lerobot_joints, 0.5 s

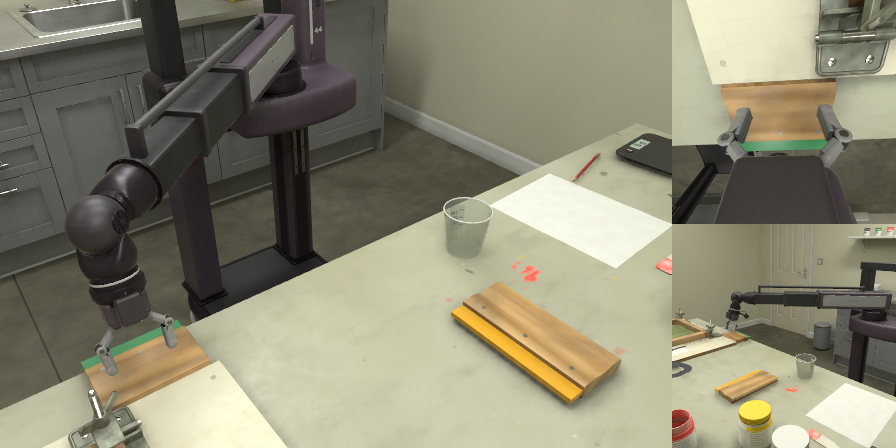R joints 47 171 151 13 -78 -48, 659 -583 909, 31 0 -95, -1 -100 0, 70. Torso joints 595. Camera 1270 -705 1493, -68 49 -55, 59 80 -1
{"j1.pos": 46.7, "j2.pos": 170.7, "j3.pos": 150.7, "j4.pos": 13.3, "j5.pos": -77.9, "j6.pos": -47.6, "grip.pos": 100, "t1.pos": 594.5}

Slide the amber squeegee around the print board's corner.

{"j1.pos": 38.9, "j2.pos": 166.0, "j3.pos": 146.4, "j4.pos": 8.9, "j5.pos": -72.7, "j6.pos": -27.4, "grip.pos": 100, "t1.pos": 594.5}
